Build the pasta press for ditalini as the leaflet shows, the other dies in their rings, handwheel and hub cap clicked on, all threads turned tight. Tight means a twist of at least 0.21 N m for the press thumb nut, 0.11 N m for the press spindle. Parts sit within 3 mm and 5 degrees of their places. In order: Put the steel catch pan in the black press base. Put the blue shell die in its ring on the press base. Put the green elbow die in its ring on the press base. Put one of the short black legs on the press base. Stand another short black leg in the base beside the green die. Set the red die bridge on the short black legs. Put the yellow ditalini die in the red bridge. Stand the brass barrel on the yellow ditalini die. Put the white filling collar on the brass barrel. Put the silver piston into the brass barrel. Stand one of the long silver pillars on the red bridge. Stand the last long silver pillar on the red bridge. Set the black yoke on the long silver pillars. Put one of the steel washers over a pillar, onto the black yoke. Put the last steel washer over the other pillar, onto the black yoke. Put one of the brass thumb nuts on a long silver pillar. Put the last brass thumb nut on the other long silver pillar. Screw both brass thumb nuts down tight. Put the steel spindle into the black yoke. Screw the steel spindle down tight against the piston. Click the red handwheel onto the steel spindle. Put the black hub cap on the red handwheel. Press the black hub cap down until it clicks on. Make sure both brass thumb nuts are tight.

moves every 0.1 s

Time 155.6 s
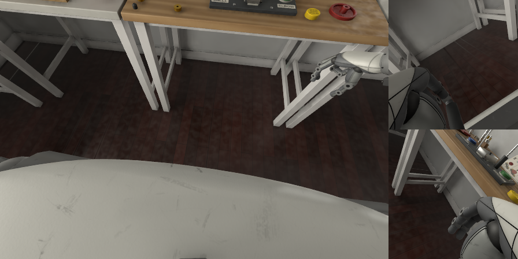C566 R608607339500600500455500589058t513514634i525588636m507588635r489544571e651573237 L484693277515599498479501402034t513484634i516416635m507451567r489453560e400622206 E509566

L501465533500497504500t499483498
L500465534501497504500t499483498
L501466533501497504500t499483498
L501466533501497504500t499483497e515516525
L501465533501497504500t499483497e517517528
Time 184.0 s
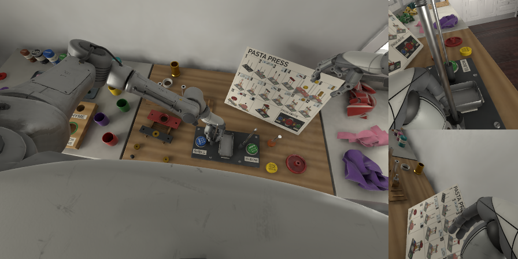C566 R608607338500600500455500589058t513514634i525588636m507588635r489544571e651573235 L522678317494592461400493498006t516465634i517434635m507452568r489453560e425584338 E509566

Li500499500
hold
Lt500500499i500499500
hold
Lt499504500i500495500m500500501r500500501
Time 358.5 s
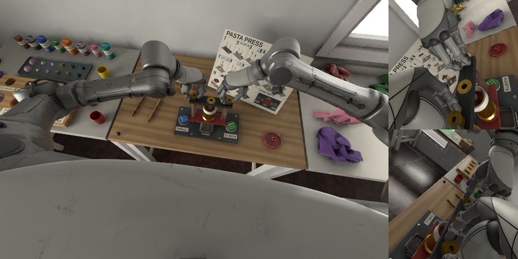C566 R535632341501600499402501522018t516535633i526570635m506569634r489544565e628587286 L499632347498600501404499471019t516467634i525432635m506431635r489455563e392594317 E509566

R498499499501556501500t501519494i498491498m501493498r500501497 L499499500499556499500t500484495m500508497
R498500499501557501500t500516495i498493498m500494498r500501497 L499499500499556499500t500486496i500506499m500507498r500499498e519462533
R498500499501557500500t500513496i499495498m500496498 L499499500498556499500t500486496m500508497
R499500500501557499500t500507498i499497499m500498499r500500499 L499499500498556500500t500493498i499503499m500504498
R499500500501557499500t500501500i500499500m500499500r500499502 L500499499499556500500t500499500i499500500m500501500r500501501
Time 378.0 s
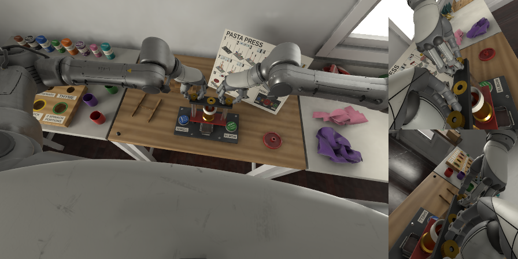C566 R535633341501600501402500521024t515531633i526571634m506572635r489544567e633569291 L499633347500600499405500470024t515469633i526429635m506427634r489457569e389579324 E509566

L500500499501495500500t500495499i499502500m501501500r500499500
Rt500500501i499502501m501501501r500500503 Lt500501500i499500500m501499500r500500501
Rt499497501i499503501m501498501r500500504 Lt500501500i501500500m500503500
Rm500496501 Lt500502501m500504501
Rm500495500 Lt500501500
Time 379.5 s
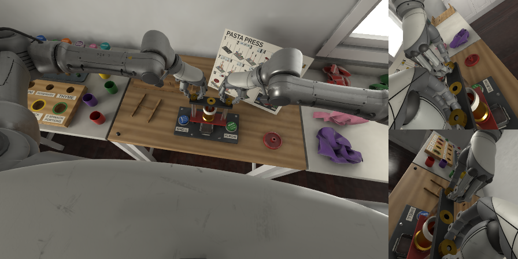C566 R535633341500600500415500552018t516534634i526569634m509567634r489545563e633577285 L499633347500600501400500503017t516465633i525428635m507436633r489456564e390567329 E509566

R497499495501535500500t505541478i497481493m497482491 L500499495499534500500t505457477m499514493
R495499494501526500500t505538481i496481493m499488493r500501498 L499498492499526500500t504460479m499510495r500499498
R493498493501513501500t504533484i496482493m501501501 L498498491500513500500t503462480i498525490m499507496
R491498494t503529486i496483494m501505503r500501499 L498498492t503463482i499524491m500504497r500499499
R491498494500501500500t503527488i497484495m500505503 Lt502465483m500503497r500499499
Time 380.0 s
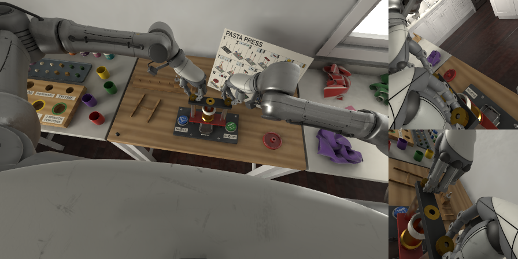C566 R535633341500600500439500579008t517537632i526572635m506552628r489546560e629588280 L498633347500600501407500538013t516464632i525429635m506440632r489455561e394560333 E509566

Rt502527488 Lt502466484i497523492m500502498
Rt502524490i498486495 Lt501469486i497521492
Rt501512496i499493498 Lt500484494i499510497m500501499
Rt500501500i499500500m500499499 Lt500501500i501500500m501500500
Rt500500499i500501500
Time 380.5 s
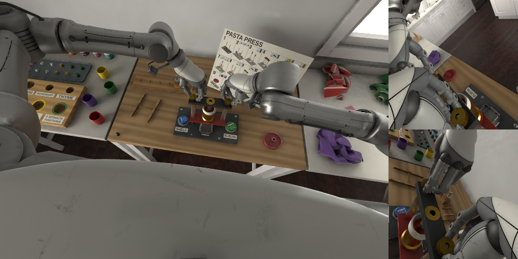C566 R535633341500600500439500579013t516534633i526573635m506554628r489546560e629588280 L499633347500600501407500538016t516466633i526427635m505440632r489454560e394560333 E509566

Rt500501499m501500500 L498498492i500499500m500499500
Ri500501500m500502500 Lt500500499m500498500
Rt500501499i500502500 Li500499500m500497500
Rm501505501 Lt500501500i500498500m501496500
Ri500501500 Lt500501500m501496500
Ri500499500m501505502 Li500499500m501496500
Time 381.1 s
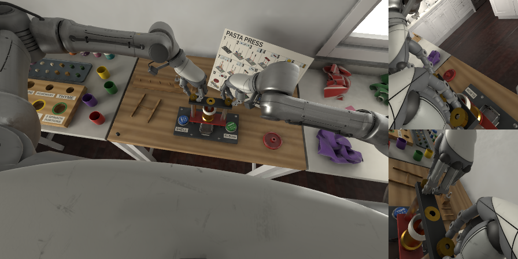C566 R535633341500600500440500580017t516532633i526575635m506555627r489546560e629589280 L499633347500600501407500538020t516468632i526425635m505438632r489454560e395560333 E509566

Ri500498500m501506503 Li500501500m501496500
Rt499497501i500499500m501518509r500497511 Lt500501501i499500500m502492503r500501503
Rt499496502i500497501m501513509 Lt500501502i500503500m502496504r500503511
Ri500496501m501510509 Lt500500501i500505500m502497503
Ri500498500 Lt500497501m501498501
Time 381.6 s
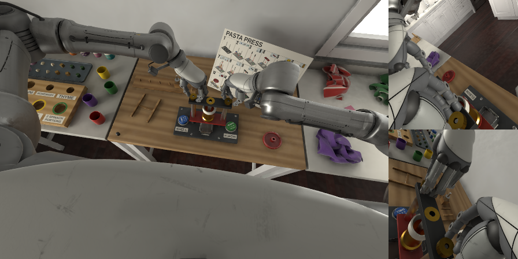C566 R535632342500600501440499580021t515528634i526574637m506557630r489543571e629589281 L499633347500600501408500538024t515471634i526429635m507432636r489457570e394560335 E509566

Rt501516496i498492497m501505503r500500499 Lt500501500i500505500
Rt504534488i497483494m500498499r500500497 Li500505500
Rt506546476i496476490m500491495r500500497 Lt500498500i499500500
Rt506544476i497476491m500490496r500500497 Lt502477493i498509497m499511496r500500499
Rt506545476i497474490m499488495r500500497 Lt505459483i497518493m499519491r500500497
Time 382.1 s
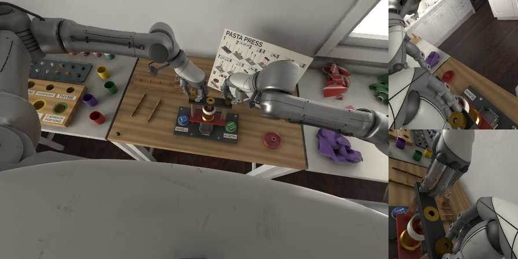C566 R535632342501600501440500580011t516536633i526571635m508556629r489543567e629588281 L499633347500600500408500538020t515468634i525432635m507433635r489457571e395560335 E509566

Rt506544475r500500497 Lt505459482i497519493m499519491
Rt505541478i496476491m497491496r500500497 Lt504464484i497518493m499517492r500500497
R491501494499508501500t504534484i496479493m499502502r500501497 L498499498500508500500t504465485r500500497
R491502495499522501500t503527489i497482495m500506504r500501497 L498499498500522500500t504462483i498519493m499517492r500500497
R491502496500531500500t502520493i497486496m501509505r500501497 L498499499500531500500t504460481i498520492m499518491r500500497
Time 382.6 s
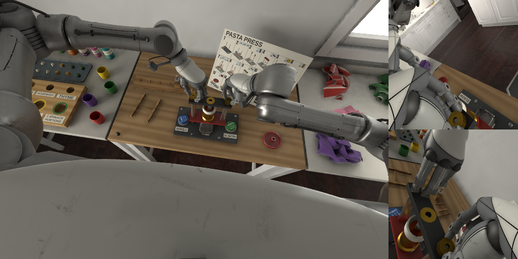C566 R535632341500600500457500590007t516537633i526572636m506549627r489544562e626593281 L499633347500600501417500556017t516467634i526432635m506434635r489457565e397560337 E509566

R493502498500533500500t501515495i498489497m501510505r500501498 L498499499500534500500t505459481i497521492m500519491r500499497
R493503498500534500500t501511497i498492498m501510506 L499499498499534500500t504463483i496518493m501517492r500499497
R494503499500534500500t500510497i498493498m501510506r500502499 L499499498499534501500t503465484i496518493m501516492r500499497
R494503499500526500500t501513497 L497499496500527501500t503467486i496519493m500513494r500499498
R493503498500513500500t502519494i498490497m500506504 L495499496500513501500t502470488i497516494m500508496
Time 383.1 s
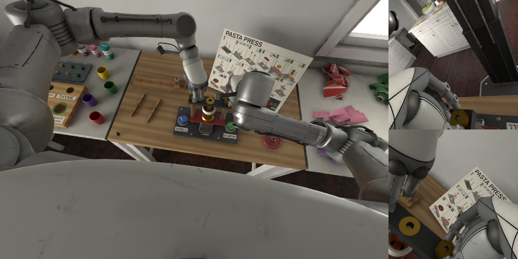C566 R534632341500600500508500600013t515532634i525570635m506552628r489547560e610607283 L499633347501600500457500590015t516466634i526431635m505439633r489455561e411562342 E509566

Rt503526491i499488496m500503503 Lt501472489i497517494m501505497r500498499
Rt503529489i498486496m500501502 Lt501474490m501504497
Rt503531488i498485495m500499501 Lt501476492i497515495m501504498
Rt501515496i499493498m500500501 Lt500488497i499508498m500502499
R495503499t500499500i501500500m500501500 Lt500499500i501500500m500501500r500501501
Ri500501500 Lt500500499m500499500
Rt500499500i500501500m500502501 L494499497t500500499i500499500
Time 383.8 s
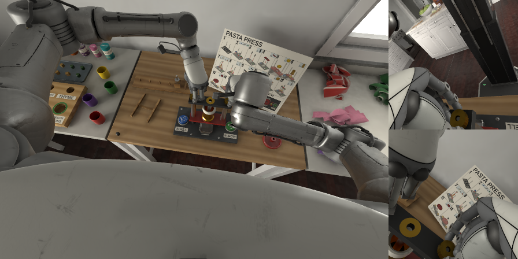C566 R534632341500600500509500600014t515530634i526571635m506551626r489547560e609608284 L500633347500600500458500591018t516468634i527429636m505438634r489454561e412562342 E509566

Ri500501500m500503502 Li499499500m501499500
Rt500499500i500502500m500505503 Lt500501500i499499500m501498500
Rt499496499i500505500m500512504r500499501 Lt499505500i500495499m501493499
Rt499494499i500507500m501524508r500498505 Lt499508501i500492500m501486500r500502505
Rt499496500i500505500m502530510r500499506 Lt499508501i500495500m502487500r500501506
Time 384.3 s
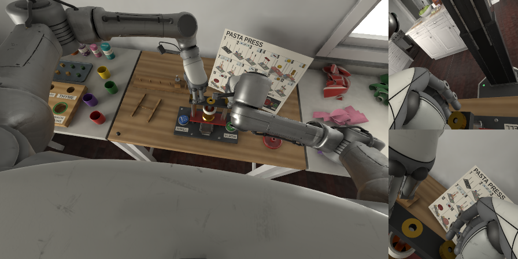C566 R534632341500600500509500600024t515526634i525576635m506557627r489545562e610609284 L499633347500600500458500591030t515473634i526424635m505430634r489455562e413561343 E509566

Ri500501500m502531510r500499506 Lt499503500i500499500r500501506
R501503501500500500500t500501500m502530509r500499506 Li500502500m501499501r500501505
Rt500501500m502530509 Lt500498500i500502500r500501504
Ri500499500m502528508r500499503
R500502499m500499501 L500499499m500501500
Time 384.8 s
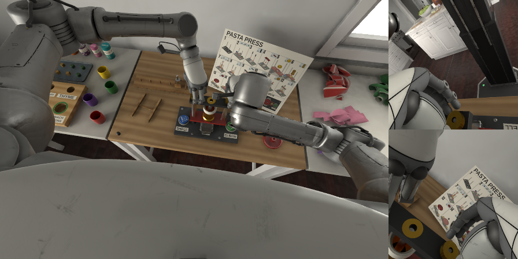C566 R534633341500600500509500600044t514525634i525577635m508594638r489544570e610609284 L499633347500600500458500591035t514475634i526424635m507423635r489457571e413562343 E509566

R499499497m499484498
Rm499483497
Rm499490498
hold
L500500500500495500500t500498500i500502500m500502500
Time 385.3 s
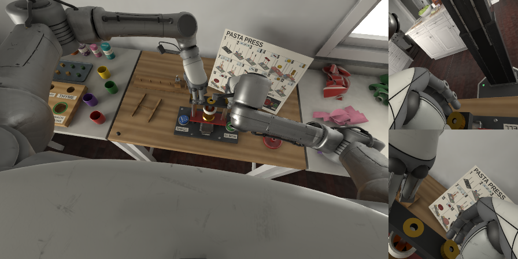C566 R534633341500600500509500600035t514525634i525576635m507577635r489543571e610609284 L499633347500600500458500591035t514475634i526424635m507423635r489457571e413561343 E509566

L500500499500477500500t500495499m500502499
L499500499501459500500t501483496i499508498m500508498r500499498e466497487
L498499498501451499500t500499500i500501500m500501500r500500501
L498499497500455499500t500491498i499505499m500504499r500500499
L500498497500472498500t499505501i500498501m500499501r500500501
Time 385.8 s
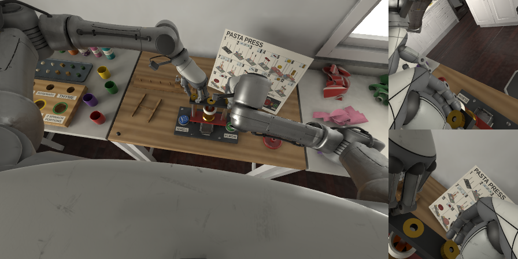C566 R534633341500600500509500600035t514525634i525576635m507576635r489543571e611609283 L499633347499600500411499546024t516468633i526428635m507427635r489457571e398560336 E509566

hold
Lt499506501r500500501
L501500500500500500500t500500501i500502500m500502500
L500499499t501495500i500505500m500505500
Lt501494500i500505500m500505500
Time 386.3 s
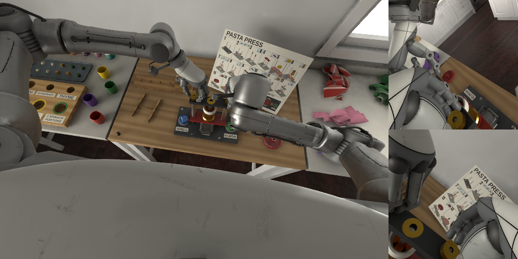C566 R534633341500600500509500600035t514525634i525576635m507576635r489543571e610609283 L499633347500600500408500538026t515470634i526429636m507429635r489457571e396561335 E509566

Lt501494500i500503500m500505500
Lt501490497i499506498m500505498
Lt503471488i498516494m499514493r500500497
L499500499500503500500t506456477i497524490m499522488
L499499499500515500500t506455476i496524490m499522488r500500497
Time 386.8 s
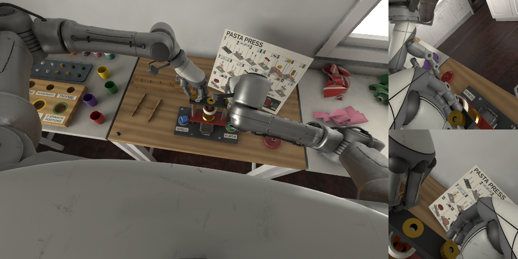C566 R534633341500600500509500600035t514525634i525576635m507576635r489543571e610609283 L499633347500600500409500542018t516465633i527431635m508431635r489457569e396561335 E509566

L500499498500527500500t506455475i495525490m498523488r500500497
L500499498500533500500t506455475r500500497
L500498498500534500500t505457477m500521490r500500497e532499515
L503498499500534500500t504460479i497524490r500499497
L503498498500532501500t504462480r500499497
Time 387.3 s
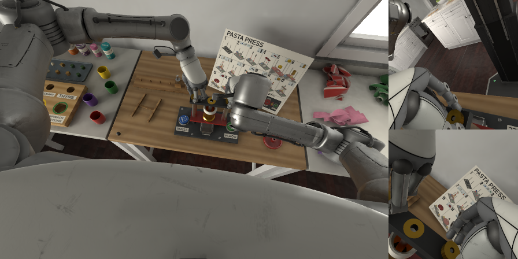C566 R534633341500600500509500600035t514525634i525576635m507576635r489543571e610609283 L499633347501600500447501585016t516463633i525429636m500434634r489456564e409560341 E509566

L502498497500520501500t503464482i497525490m505519491r500499497
L500499495500509501500t502465483m505516492
Lt501468485i497522492m503510494r500499498
Lt501470487i497521493m502508495
Lt500479492i497514495m501505497
Lt500494498i498504499m500502499r500500501
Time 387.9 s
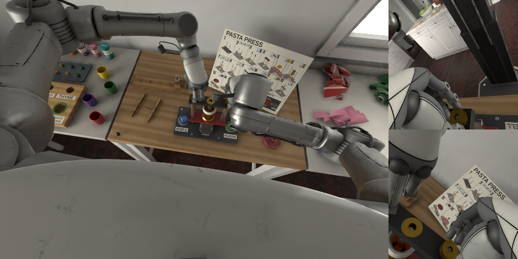C566 R534633340500600500509500600035t514525634i525576635m507576635r489543571e610609283 L500633347500600500458500591015t516464633i526428636m505436634r489454561e413561342 E509566

Lt500501500i499500500m500501500r500501501
Li500499500m500499500
Li500499500
L496499496t500499500i500499500m501499500
Lt500500499i500497500m500498499
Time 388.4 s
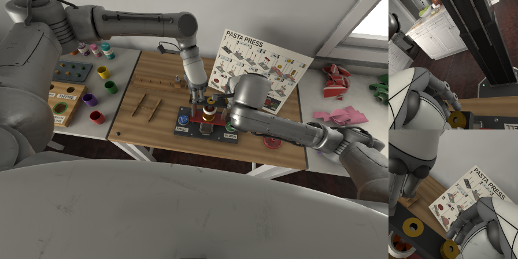C566 R534633341500600500509500600035t514525634i525576635m507576635r489543571e610609283 L499633347500600500458500591023t515469634i526427636m504433635r489455562e413561343 E509566

Lt499505499i500494500m501493499r500501503
Lt499507500m501491500r500501506
Li500498500m503491501r500501506
Lt500503501i500501500m502496501r500500506
Lt500500501m501500501
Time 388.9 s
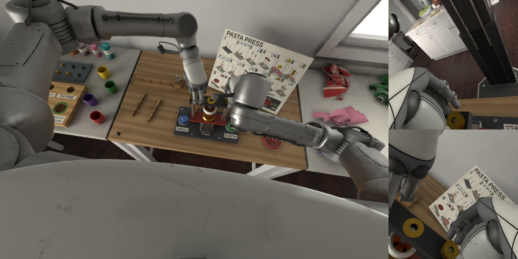C566 R534633341500600500509500600035t514525634i525576635m507576635r489543571e610609283 L499633347500600500458500591037t514476634i526423636m507423635r489457569e413561343 E509566

Lt500499500r500500503
Li500501500m500501500
hold
R500497499t500499500i500502500m500502500 L500497499t500501500i500499500m500499500
R500490499 L500489499
R504482500i500501500m500501500 L499483500501498500500
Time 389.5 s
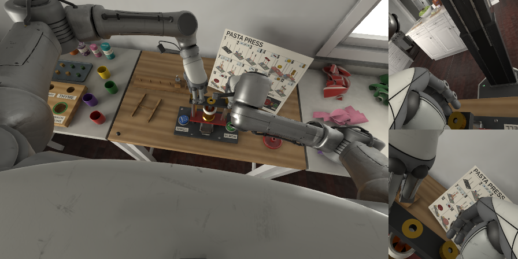C566 R534631341500600500509500600037t514524634i525577635m507578635r489543571e610608284 L499631347500600500458500591036t514475634i526423636m507423635r489457571e413560343 E509566

R518480504 L495483507501493500500
R532482509e527480495 L492487514500488500500
R543485512500499500500e536475487 L490492519500485500500
R549487512500497500500e540473480 L489497522500483500500
R551488509500493500500 L489501523500482500500
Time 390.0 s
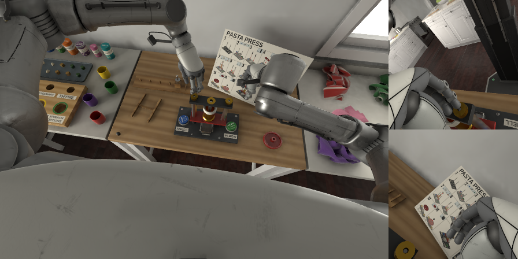C566 R552623346500600500507500600037t514524634i525577635m507578635r489543571e624598279 L495626355500600500439500580037t514476634i526422636m507423635r489457571e406556341 E509566

R552487505501489500500 L489504523500481500500
R552485500501485500500 L490507523500481500500e490501495
R551485495501483500500 L490509523501482500500e492500496
R550485492501482500500 L490511524501482500500
R550485489501482500500 L490514524500482500500
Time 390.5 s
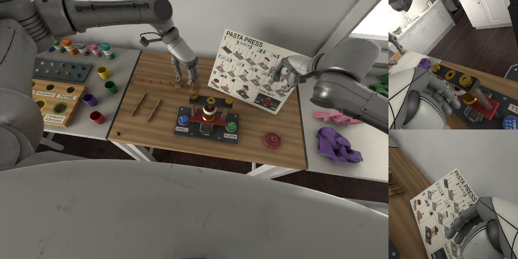C566 R579616346500600501479499598037t514524634i525577635m507578635r489543571e646576258 L490630369500600500416500554037t514476634i526422636m507423635r489457571e401557338 E509566

R549484487501484500500 L490516525500482500500
R548484485500487501500 L490518524501482500500
R546484484500490501500 L490520524501481500500
R541486485500493500500 L489521524501481500500
R530489489500496500500 L489523525501482499500
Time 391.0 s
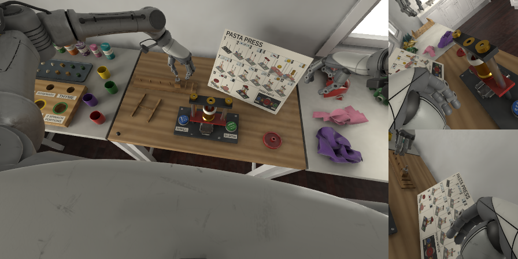C566 R604608339499600502457498590037t514524634i525577635m507578635r489543571e655546237 L485640383499600499403500522037t514476634i526422636m507423635r489457571e399562337 E509566

R518493493500498500500 L490524525501482499500e505512500
R507497496 L490526526501482500500e507510501
L490526526501482500500
L489528526501482500500
R499499499 L489528525501482500500
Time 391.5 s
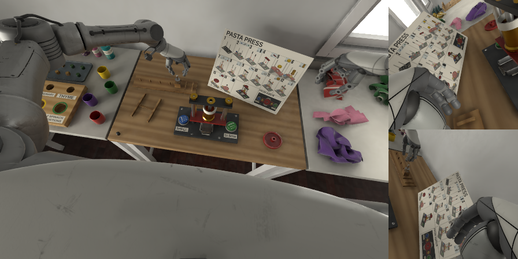C566 R609606337499600502456498590037t514524634i525577635m507578635r489543571e655540233 L480654397500600499401500489037t514476634i526422636m507423635r489457571e402569336 E509566

L490527524501482500500
L492523522502484500500
L494517515502489500500
L496510509501493500500
L498504503
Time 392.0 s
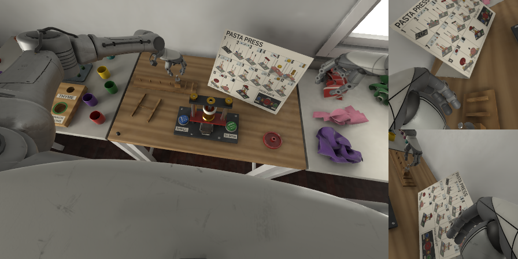C566 R609606337499600501456498590037t514524634i525577635m507578635r489543571e655540234 L476665407500600499406500465037t514476634i526422636m507423635r489457571e407575336 E509566

hold
hold
L499499499
hold
L499501499
L499506498
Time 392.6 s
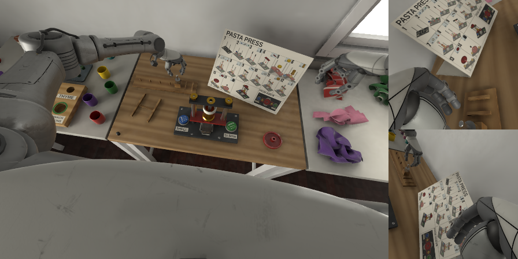C566 R609606337499600501456498590037t514524634i525577635m507578635r489543571e655540234 L476666408500600500407500464037t514476634i526422636m507423635r489457571e407576336 E509566

L500512498
L500517498500499501500
L499518499
L499517499501500500500e513511500
L499514499
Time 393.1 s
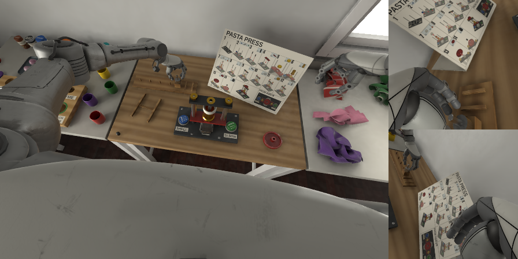C566 R609606337499600501456498590037t514524634i525577635m507578635r489543571e655540234 L476675408500600500407500464037t514476634i526422636m507423635r489457571e411581336 E509566

L499510499
L499506498t500498500i499503500m500502500
L499503498t501495500i499506500m500505500
L499502499i500506500m500505500
Lt501496500i500506500m500505500
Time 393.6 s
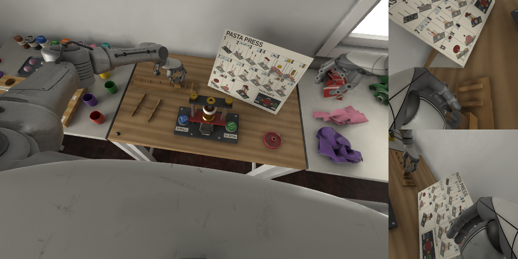C566 R609606337499600501456498590037t514524634i525577635m507578635r489543571e655540234 L476679408500600500407500464028t515472634i525427636m507427635r489457571e414584335 E509566

Lt501496500i500506500m500505500
Li500507500m500505500
Lt500501500i500501499m500506500
Lt500495499i500504499m500502499
L499499498t501486496i499507497m500505497r500500497
